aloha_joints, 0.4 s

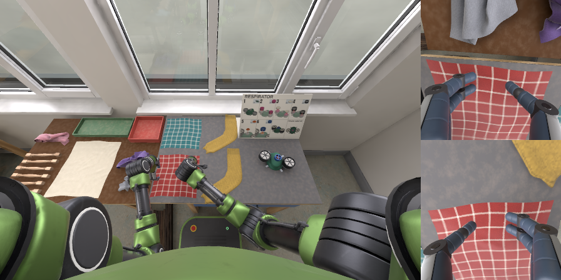R joints -52 5 94 -32 -74 -125, 408 101 801, 0 -1 -100, -100 2 0, 50, tips 0 -34 145, 12 33 146, -12 33 146. L joints 19 -16 114 15 -61 157, 415 309 801, 0 0 -100, 100 -3 0, 50, tips 0 34 145, 12 -33 147, -12 -33 146. Torso joints 641. Base. Head 0 57. Camera 102 1 1633, 54 0 -84, 0 -100 0
[0.328, -0.276, 1.994, 0.257, -1.066, 2.736, 0.40, 0.000, 0.034, 0.145, 0.012, -0.033, 0.147, -0.012, -0.033, 0.146, -0.901, 0.084, 1.634, -0.566, -1.300, -2.181, 0.40, 0.000, -0.034, 0.145, 0.012, 0.033, 0.146, -0.012, 0.033, 0.146, 0.641, 0.000, 0.000, 0.000, 0.002, 0.999]

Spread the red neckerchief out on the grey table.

[0.325, -0.278, 1.957, 0.255, -1.026, 2.738, 0.40, 0.000, 0.034, 0.145, 0.012, -0.033, 0.147, -0.012, -0.033, 0.146, -0.885, 0.067, 1.612, -0.558, -1.251, -2.178, 0.40, 0.000, -0.035, 0.145, 0.012, 0.032, 0.146, -0.012, 0.033, 0.146, 0.641, 0.000, 0.000, 0.000, 0.002, 0.999]
